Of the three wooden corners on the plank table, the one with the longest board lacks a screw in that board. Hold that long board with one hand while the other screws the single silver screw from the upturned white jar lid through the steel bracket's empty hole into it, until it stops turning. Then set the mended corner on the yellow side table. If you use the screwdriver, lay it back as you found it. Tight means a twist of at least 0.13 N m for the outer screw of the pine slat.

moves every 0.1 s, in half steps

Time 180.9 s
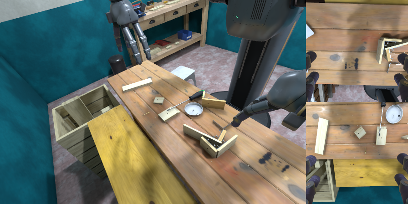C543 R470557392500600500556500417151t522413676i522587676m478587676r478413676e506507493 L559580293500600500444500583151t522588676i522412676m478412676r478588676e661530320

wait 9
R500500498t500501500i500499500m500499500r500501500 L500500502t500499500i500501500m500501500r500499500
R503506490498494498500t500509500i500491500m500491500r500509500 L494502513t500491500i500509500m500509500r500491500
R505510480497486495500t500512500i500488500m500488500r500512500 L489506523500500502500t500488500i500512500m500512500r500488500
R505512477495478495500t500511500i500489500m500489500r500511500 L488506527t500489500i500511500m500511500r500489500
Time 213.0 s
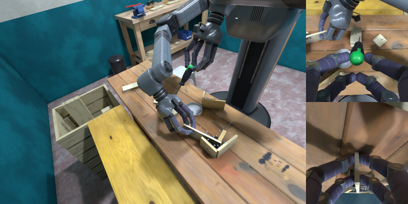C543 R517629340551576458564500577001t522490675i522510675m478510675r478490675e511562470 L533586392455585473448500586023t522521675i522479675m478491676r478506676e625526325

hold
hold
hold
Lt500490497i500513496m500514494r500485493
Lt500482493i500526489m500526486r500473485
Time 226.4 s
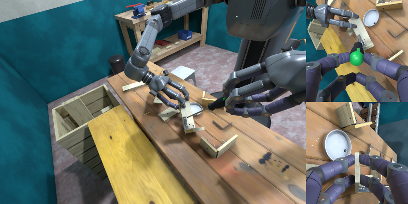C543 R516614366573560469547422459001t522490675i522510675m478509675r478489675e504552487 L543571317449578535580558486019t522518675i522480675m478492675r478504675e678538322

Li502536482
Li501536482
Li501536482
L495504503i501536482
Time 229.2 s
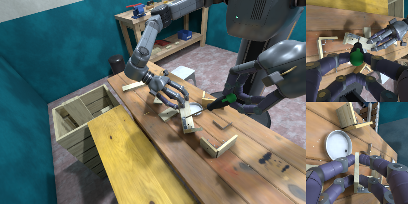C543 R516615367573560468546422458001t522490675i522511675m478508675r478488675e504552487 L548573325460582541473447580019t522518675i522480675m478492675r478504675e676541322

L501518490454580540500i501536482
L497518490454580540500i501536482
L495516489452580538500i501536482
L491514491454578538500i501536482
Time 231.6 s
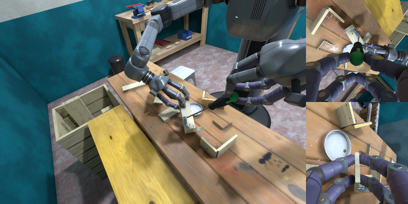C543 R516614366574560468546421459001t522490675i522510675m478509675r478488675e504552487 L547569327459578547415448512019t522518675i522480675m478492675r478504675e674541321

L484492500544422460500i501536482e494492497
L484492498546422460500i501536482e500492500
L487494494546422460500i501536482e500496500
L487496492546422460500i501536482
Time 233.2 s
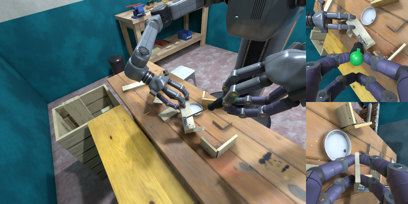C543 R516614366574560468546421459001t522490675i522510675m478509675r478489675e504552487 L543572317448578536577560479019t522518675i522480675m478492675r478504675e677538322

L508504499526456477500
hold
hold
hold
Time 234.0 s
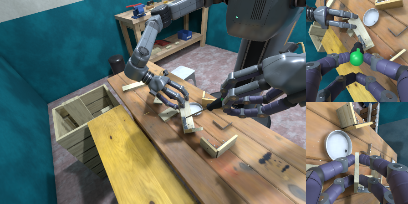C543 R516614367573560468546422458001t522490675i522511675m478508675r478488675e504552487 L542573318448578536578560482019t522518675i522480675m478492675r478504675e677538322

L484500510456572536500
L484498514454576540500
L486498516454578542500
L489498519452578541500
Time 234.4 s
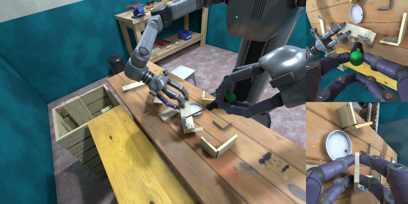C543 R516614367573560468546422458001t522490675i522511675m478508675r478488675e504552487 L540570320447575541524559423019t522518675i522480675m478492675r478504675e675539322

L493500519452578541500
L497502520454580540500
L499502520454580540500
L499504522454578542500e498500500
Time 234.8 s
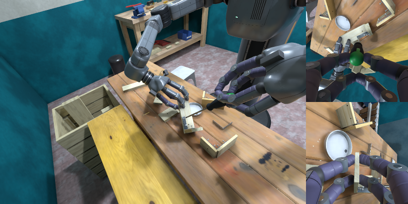C543 R516614367573560468546422458001t522490675i522511675m478508675r478488675e504552487 L540569324450574545459526413019t522518675i522480675m478492675r478504675e673541321

L503504521454578542500
Rt500523488i500462475m500471483 L507506519454580542500
L508510517454580542500
L510512516454580542500
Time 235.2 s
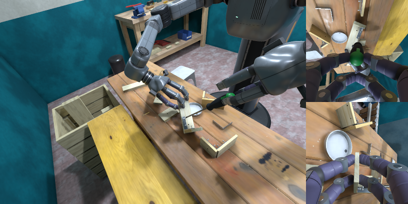C543 R516614367573560468546422458001t522490675i522510675m478508675r478487675e504552487 L542568326454575547419485444019t522518675i522480675m478492675r478504675e673541321

L512514514454582542500
L512514512454582542500
L511516506454582542500
L512518504454582540500
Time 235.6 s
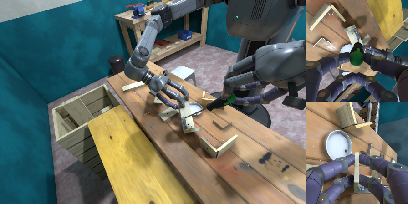C543 R516614367573560468546422458001t522490675i522510675m478508675r478487675e504552487 L546570327459579545418446519019t522518675i522480675m478492675r478504675e673542321

L512518502454580540500
L508520497454580540500e506496501
L507518495454580540500
L505518493454580540500
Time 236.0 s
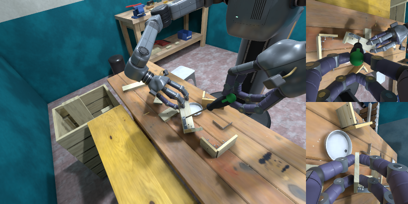C543 R516614367573560468546422458001t522490675i522510675m478508675r478487675e504552487 L548573326459582541465445576019t522518675i522480675m478492675r478504675e676541322

L503518492454582538500
L499518490454582538500
L495516489454580540500
L494514489454578538500
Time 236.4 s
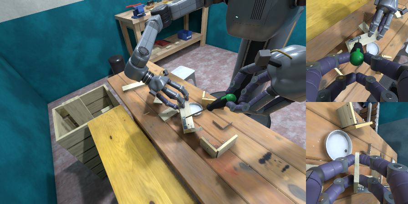C543 R516614367573560468546422458001t522490675i522510675m478508675r478487675e504552487 L548574322457583537530475592019t522518675i522480675m478492675r478504675e677542322

L491512491454578538500
L489512492461566531500
L492510497480536515500
hold
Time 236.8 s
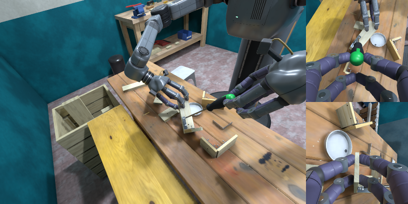C543 R516614367573560468546422458001t522490675i522510675m478508675r478487675e504552487 L547575320455582535564502577019t522518675i522480675m478492675r478504675e677543322

L497508506498502500500
hold
hold
L502500500
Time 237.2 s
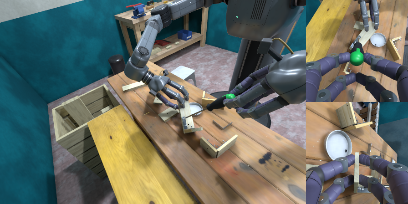C543 R516614367573560468546422458001t522490675i522510675m478508675r478487675e504552487 L547575320455582535564503577019t522518675i522480675m478492675r478504675e678543322

L507494497501496496500
L508492503517470482500
L508494511535442469500
L506496515542428462500
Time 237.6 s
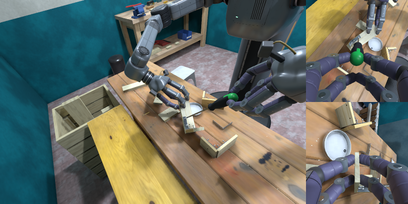C543 R516614366573560468546421459001t522490675i522510675m478509675r478488675e504552487 L549574321458583537537479590019t522518675i522480675m478492675r478504675e677542322

L504494517544424460500e494490497
L502492516546422460500
L498490514546422460500
L496490514546422460500
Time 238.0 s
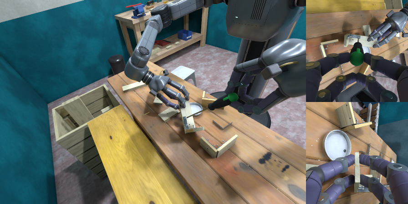C543 R516614366574560468546421459001t522490675i522510675m478509675r478488675e504552487 L549572325461582541471446579019t522518675i522480675m478492675r478504675e676541322

L492490513546422460500
L490490511546424460500
L489490506544424460500
L487490506544422460500
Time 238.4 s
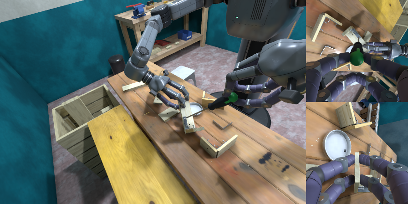C543 R516614366574560468546421459001t522490675i522510675m478509675r478488675e504552487 L547570327460580545425443534019t522518675i522480675m478492675r478504675e674541321

L485490504546422460500
L486490500546422462500
L486492496546422462500
L487496492546424460500e502494500
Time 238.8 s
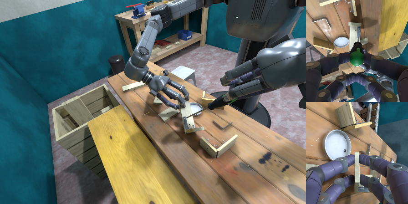C543 R516614366574560468546421459001t522490675i522510675m478509675r478488675e504552487 L544568327455576548413475458019t522518675i522480675m478492675r478504675e673541321

L485496490546424460500e502490500
L487498490544422460500
L490502488544422460500
L492502487546422460500
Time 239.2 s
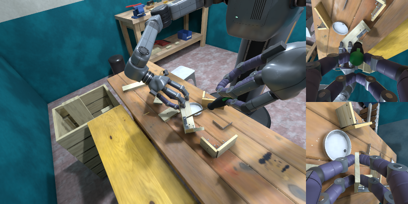C543 R516614366574560468546421459001t522490675i522510675m478509675r478488675e504552487 L541567324451574545452520415019t522518675i522480675m478492675r478504675e674540321

L494504485546422460500
L498506486546424460500
L500508486546424460500
L502508486544422460500
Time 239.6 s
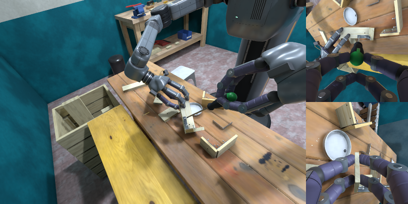C543 R516614366574560468546421459001t522490675i522510675m478509675r478488675e504552487 L540569320448575541516556419019t522518675i522480675m478492675r478504675e675539321

L506508489544422460500
L509508491546422462500
L511510492546424462500
L513510494544426460500
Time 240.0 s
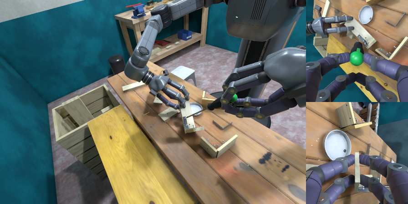C543 R516614366574560468546421459001t522490675i522510675m478509675r478488675e504552487 L542571318448577537571563467019t522518675i522480675m478492675r478504675e677539322

L510508497537434465500
L506504499521462481500
L502500500
Rt499523488i501462476m501469483r501539476
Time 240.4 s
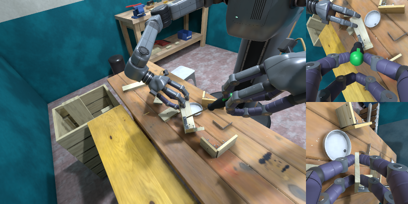C543 R516614366574560468546421459001t522490675i522510675m478509675r478488675e504552487 L543572317449579535583556494019t522518675i522480675m478492675r478504675e678538322

Ri501462476m501469483r501539476
Ri501462475m501469482r501539475 L498502502
L493510507
L488516510495510505500
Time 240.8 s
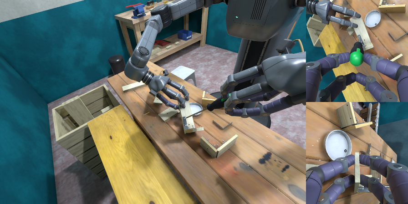C543 R516614367573560468546422459001t522490675i522510675m478509675r478488675e504552487 L543573318449579535582556492019t522518675i522480675m478492675r478504675e677538322

Ri501462475m501470482r501539476 L486510510479538519500e494498497
Ri501462475m501471483r501539476 L484504510463564533500
L484500512454574540500
L486500514452576540500
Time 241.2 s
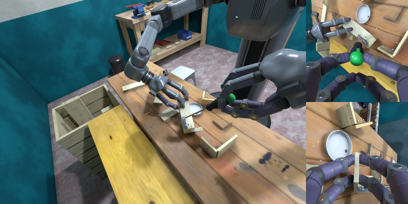C543 R516615367573560468546422458001t522490675i522510675m478508675r478487675e504552487 L540572319447576538551564443019t522518675i522480675m478492675r478504675e676539322

L488498516454578540500
L489500519454580540500
L493500519454578542500
L497502522454578542500
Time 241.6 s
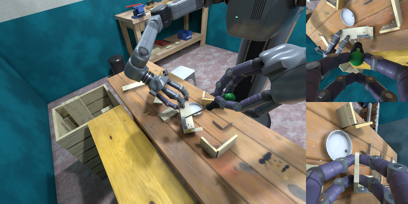C543 R516615367573560468546422458001t522490675i522510675m478508675r478487675e504552487 L539569322449574543488544411019t522518675i522480675m478492675r478504675e674540321

L499502522454580542500
Ri501462475m501472484r501540476 L501504522454580542500
L503508521454578542500e500500500
L505508519454578542500
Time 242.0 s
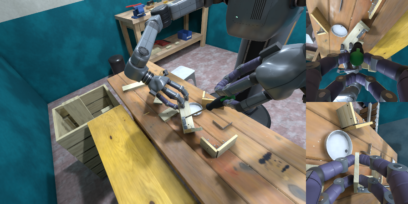C543 R516615367573560468546422458001t522490675i522510675m478508675r478487675e504552487 L541569326452575547430500428019t522518675i522480675m478492675r478504675e673541321

L510510518454580542500
L512514516454580540500
L512514514454582542500
L510516512454582542500
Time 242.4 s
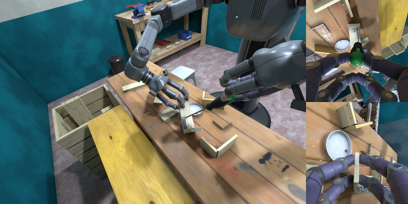C543 R516615367573560468546422458001t522490675i522510675m478508675r478487675e504552487 L544569328457577547410458487019t522518675i522480675m478492675r478504675e673541321

L511518506454582542500
L512520504454582540500
L510520501454580540500
L508520499456580540500e506496501
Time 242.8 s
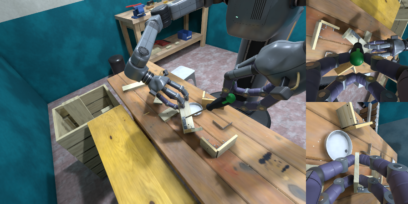C543 R516615367573560468546422458001t522490675i522510675m478508675r478487675e504552487 L547572327459581543440441554019t522518675i522480675m478492675r478504675e674542322

L507520495456580540500
L503520492454580538500
L501520492454580538500
L499518492454582538500
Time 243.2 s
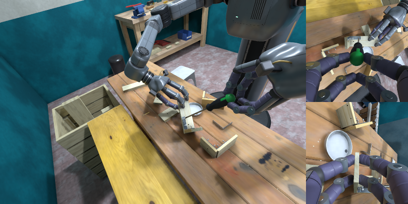C543 R516615367573560468546422458001t522490675i522510675m478508675r478487675e504552487 L548574324459583539501458591019t522518675i522480675m478492675r478504675e676542322

L495518489452580540500
L492516489454578538500
L491512491454578536500
L491512495466560527500
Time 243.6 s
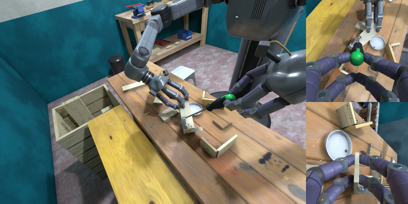C543 R516614367573560468546422458001t522490675i522510675m478508675r478487675e504552487 L547575321456582535559497581019t522518675i522480675m478492675r478504675e677543322

L494510501482530514500
L495510503
hold
hold
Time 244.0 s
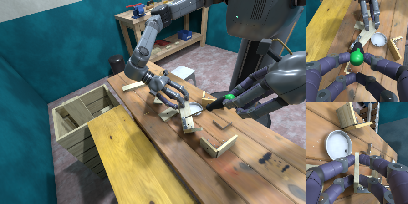C543 R516614367573560468546422458001t522490675i522510675m478508675r478487675e504552487 L547575320455582535564503576019t522518675i522480675m478492675r478504675e677543322

L502500502
L506492499503496496500
L508492503519468483500
Ri501462475m501471484r501540475 L508496511535440469500
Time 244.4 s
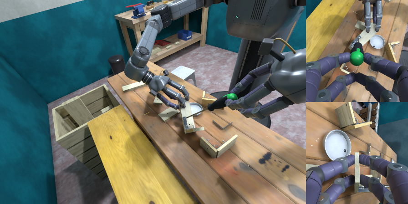C543 R516614366573560468546421459001t522490675i522510675m478509675r478489675e504552487 L548574320456583535556494583019t522518675i522480675m478492675r478504675e678543322

L508496517542428462500
Ri501462475m501470483r501540475 L504494517544424460500
L500492516546424460500e492492497
L498492514546424460500
